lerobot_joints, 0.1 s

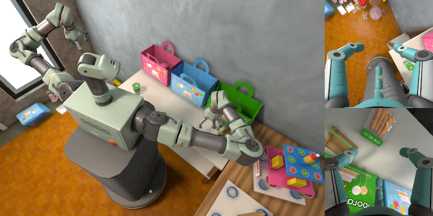R joints 67 85 -75 126 -128 103 112, 330 -418 124, 0 0 -100, 21 98 0, 99, tips 0 -58 147, 50 28 147, -49 29 147. L joints 140 80 -107 118 -140 142 -35, 370 469 374, 25 19 -95, 94 -27 19, 71, tips 0 44 146, 38 -22 147, -38 -22 146. Torso joints 322. Base. Camera -254 -392 1033, 51 25 -82, 43 -90 0
{"right_j1.pos": 66.8, "right_j2.pos": 84.8, "right_j3.pos": -74.5, "right_j4.pos": 126.2, "right_j5.pos": -128.3, "right_j6.pos": 102.6, "right_j7.pos": 111.7, "right_grip.pos": 70, "right_thumb_x.pos": 0.0, "right_thumb_y.pos": -57.8, "right_thumb_z.pos": 146.7, "right_index_x.pos": 49.8, "right_index_y.pos": 28.4, "right_index_z.pos": 146.9, "right_middle_x.pos": -49.5, "right_middle_y.pos": 28.6, "right_middle_z.pos": 146.7, "left_j1.pos": 140.5, "left_j2.pos": 79.7, "left_j3.pos": -106.9, "left_j4.pos": 117.6, "left_j5.pos": -140.1, "left_j6.pos": 142.0, "left_j7.pos": -35.0, "left_grip.pos": 50, "left_thumb_x.pos": 0.0, "left_thumb_y.pos": 43.5, "left_thumb_z.pos": 146.5, "left_index_x.pos": 37.6, "left_index_y.pos": -21.8, "left_index_z.pos": 146.6, "left_middle_x.pos": -37.5, "left_middle_y.pos": -21.6, "left_middle_z.pos": 146.4, "t1.pos": 322.0, "forward.pos": 0.0, "left.pos": 0.0, "turn_left.pos": 0.0}

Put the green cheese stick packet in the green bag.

{"right_j1.pos": 62.1, "right_j2.pos": 89.3, "right_j3.pos": -75.6, "right_j4.pos": 126.9, "right_j5.pos": -127.3, "right_j6.pos": 95.1, "right_j7.pos": 132.2, "right_grip.pos": 70, "right_thumb_x.pos": 0.0, "right_thumb_y.pos": -57.8, "right_thumb_z.pos": 146.7, "right_index_x.pos": 50.1, "right_index_y.pos": 28.7, "right_index_z.pos": 146.9, "right_middle_x.pos": -49.8, "right_middle_y.pos": 28.9, "right_middle_z.pos": 146.7, "left_j1.pos": 140.5, "left_j2.pos": 79.6, "left_j3.pos": -106.9, "left_j4.pos": 117.6, "left_j5.pos": -140.1, "left_j6.pos": 142.0, "left_j7.pos": -35.0, "left_grip.pos": 50, "left_thumb_x.pos": 0.0, "left_thumb_y.pos": 43.8, "left_thumb_z.pos": 146.5, "left_index_x.pos": 37.6, "left_index_y.pos": -22.1, "left_index_z.pos": 146.6, "left_middle_x.pos": -37.7, "left_middle_y.pos": -21.4, "left_middle_z.pos": 146.4, "t1.pos": 322.0, "forward.pos": 0.0, "left.pos": -0.1, "turn_left.pos": 0.0}
